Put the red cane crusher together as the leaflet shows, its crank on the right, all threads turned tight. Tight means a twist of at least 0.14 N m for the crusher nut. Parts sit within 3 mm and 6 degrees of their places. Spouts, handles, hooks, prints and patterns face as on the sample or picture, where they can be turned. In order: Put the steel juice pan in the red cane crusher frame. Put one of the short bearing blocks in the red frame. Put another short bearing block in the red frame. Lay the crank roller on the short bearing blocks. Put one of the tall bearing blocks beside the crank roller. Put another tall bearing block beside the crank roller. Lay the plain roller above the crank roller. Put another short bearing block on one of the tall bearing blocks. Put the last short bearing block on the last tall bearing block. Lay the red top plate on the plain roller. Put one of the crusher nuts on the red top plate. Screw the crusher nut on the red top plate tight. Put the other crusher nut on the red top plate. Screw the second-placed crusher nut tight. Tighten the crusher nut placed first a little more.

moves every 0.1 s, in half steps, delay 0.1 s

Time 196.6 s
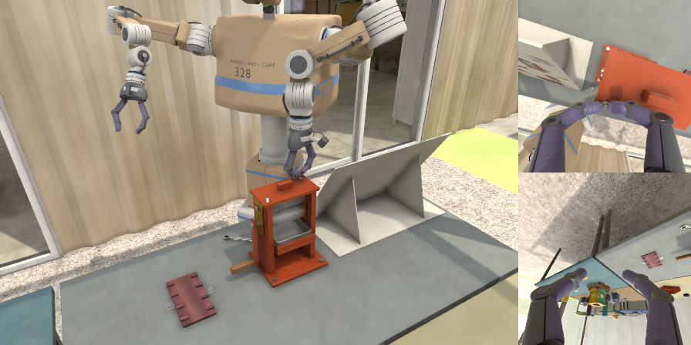C529 R387610537482585450597507477054t500465646i500535646e372537616 L522629481500600500418500443007t500513630i500489631e568530482

L499500503500616500500e496508498
L499500503500618500500
L500500504500614500500
L500500504500616500500
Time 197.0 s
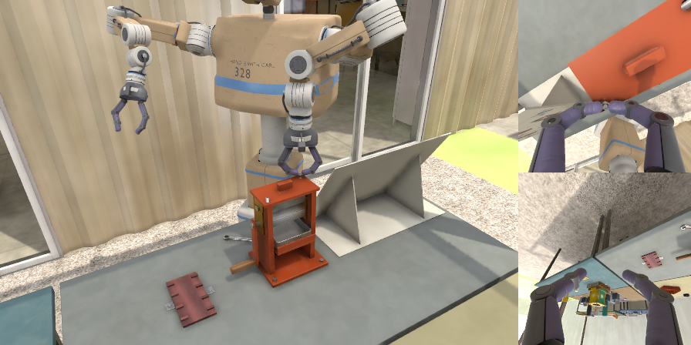C529 R387610537482585450597507477054t500465646i500535646e372537616 L522629481500600499402500521007t500513630i500489631e568530482

L500502504500618500500e498508497
L501502506502616499500
L503500505502616499500
L503502505502618499500
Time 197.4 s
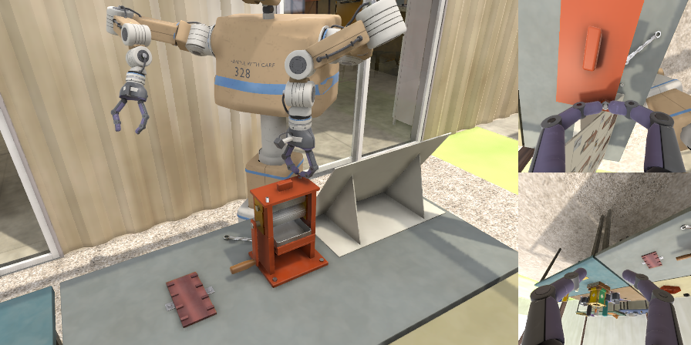C529 R387610537482585450597507477054t500465646i500535646e372537616 L521629481500600499450501586007t500513630i500489631e568530482

L503502505500610500500
L505502504500570500500
L505500504500526500500
hold
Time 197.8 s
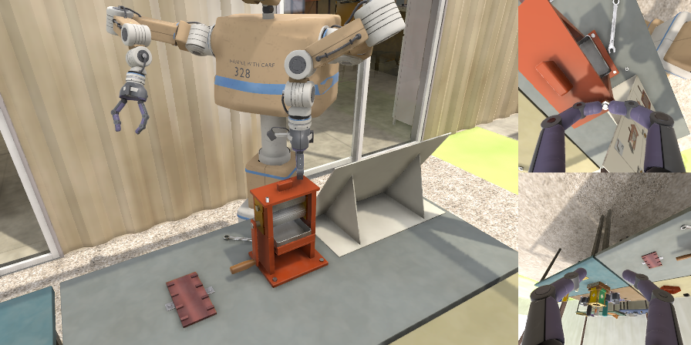C529 R386610537482585450597507477054t500465646i500535646e372537616 L521629481500600499510501600007t500513630i500489631e567529483

hold
Lt500493496i500512493
Lt500497499i500504498
Lt500501500i500499500
Lt500504500i500497500
Lt500506500i500495500
Lt500504500
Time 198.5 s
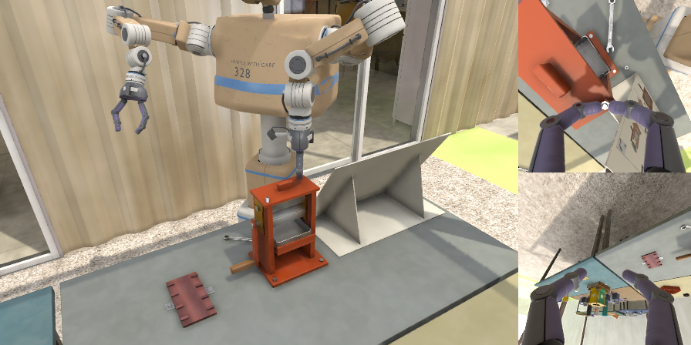C529 R387610537482585450597507477054t500465646i500535646e372537616 L521629481500600499510501599011t500515630i500487631e567529483

Lt500501500i500496500
Li500498500
L501498502500492500500
L501498502500452500500
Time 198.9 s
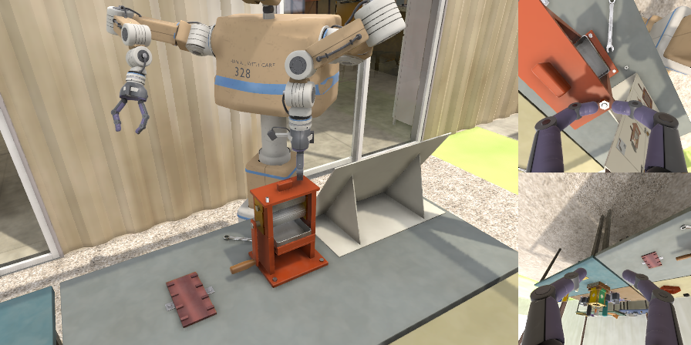C529 R387610537482585450597507477054t500465646i500535646e372537616 L521629481500600499510501600018t500518630i500483631e567529483

L503498501500408500500
L503498501500384500500
L504498502499378503500e503510498
L503498501498380501500
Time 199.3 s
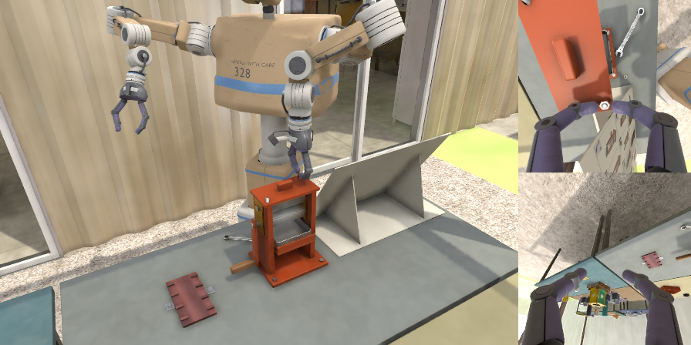C529 R387610537482585450597507477054t500465646i500535646e372537616 L521629481501600500447500585018t500518630i500483631e568532482

L503498501500380500500
L501498502500376500500
L502500503498380501500
L502498503498378501500e502510496
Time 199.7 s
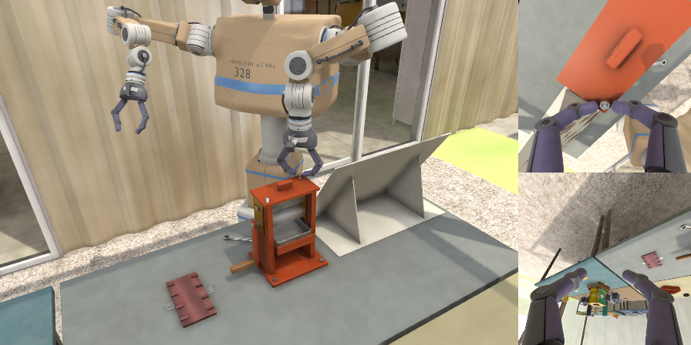C529 R387610537482585450597507477054t500465646i500535646e372537616 L521629481500600500401501515018t500518630i500483631e569534481

L504498502501378502500
L503498501500380500500
L503500501500378500500
L501500502500380500500e496508498
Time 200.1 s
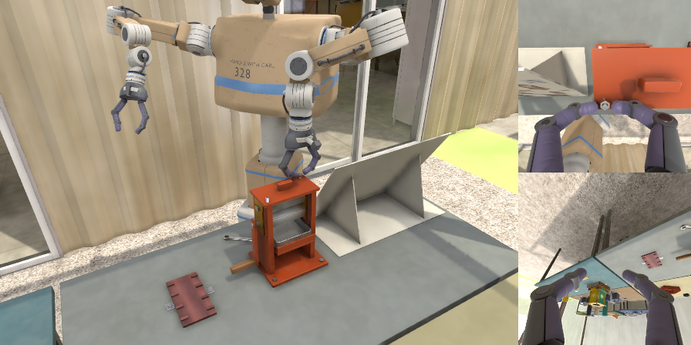C529 R387610537482585450597507477054t500465646i500535646e372537616 L521629481500600500425500434018t500518630i500483631e570537480

L501498502498378501500
L502498503498380501500
L504498502500380500500e496498500
L503498501501378502500
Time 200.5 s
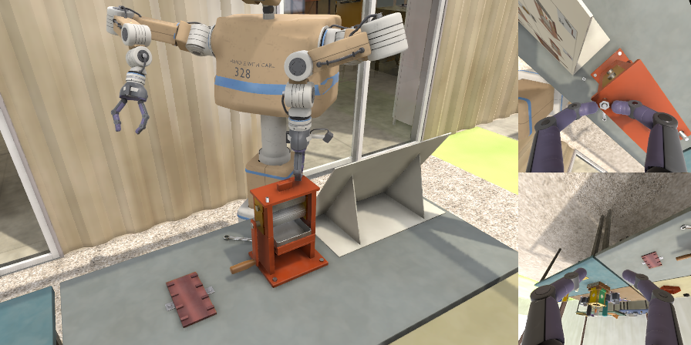C529 R386610537482585450597507477054t500465646i500535646e372537616 L521630481500600499501499400018t500518630i500483631e570538480

L501498502500380500500e497500499
L504500502500380500500
L503500501500380500500e497502499
L503500501498378501500e494494501
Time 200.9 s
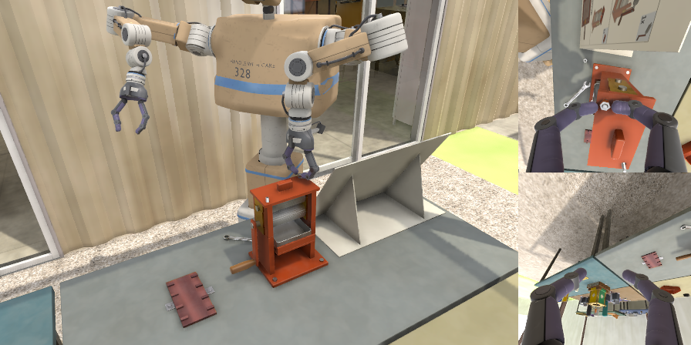C529 R387610537482585450597507477054t500465646i500535646e372537616 L521630481501600500578499437018t500518630i500483631e570538480

L501498502498380501500
L502498503501378502500e497506499
L503500501501388502500t500495500i500505500
L503500501500428500500
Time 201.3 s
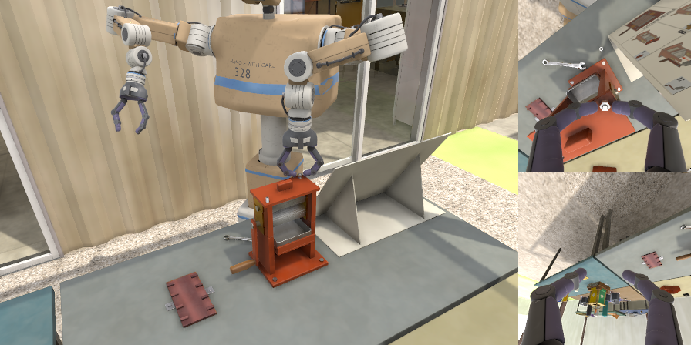C529 R386610537482585450597507477054t500465646i500535646e372537616 L521630481500600500598500518017t500517630i500483631e570539480

L503498501500472500500t500495500i500505500
Lt500501500
Lt500497497i500508495
Lt500491494i500516490
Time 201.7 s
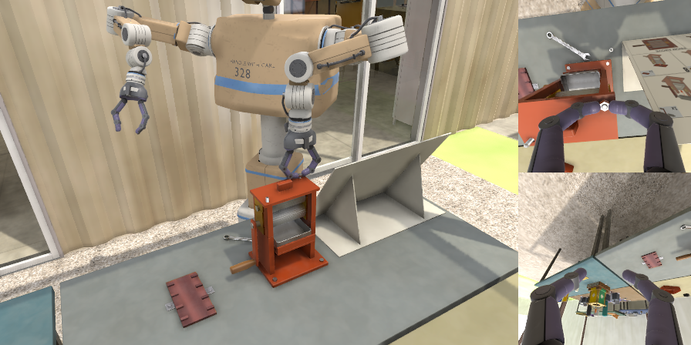C529 R387610537482585450597507477054t500465646i500535646e372537616 L521630481500600500592500539010t500514630i500488631e570539480

L502498503498508501500t500487491i500520485
L502498503500548500500t500488492i500519487
L502498503500592500500t500487492i500520486
L504498502500614500500i500520487e495488503
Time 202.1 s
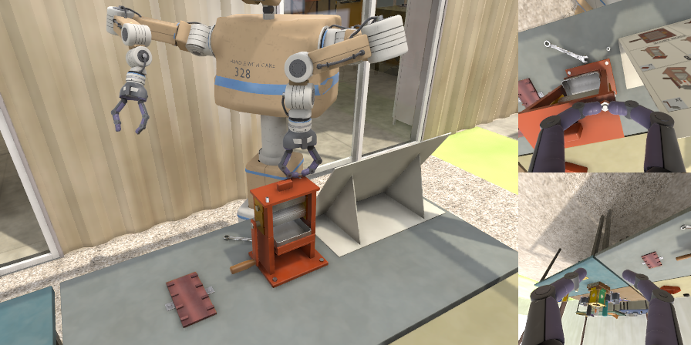C529 R387610537482585450597507477054t500465646i500535646e372537616 L521630481500600500600500508008t500513629i500489630e570539480

L504498502500622500500
L504498502500620500500
L504498502500622500500e490488504
L504498502500622500500
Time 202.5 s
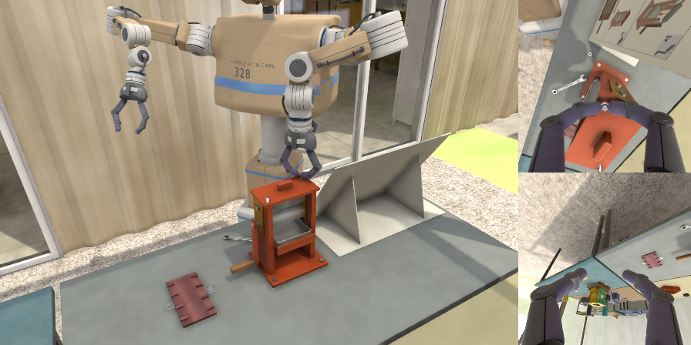C529 R386610537482585450597507477054t500465646i500535646e372537616 L521630481500600500570500429007t500512629i500488630e570536480

L504498502499622498500
L503498501500622500500
L503498501500620500500e493486504
L503498501500620500500
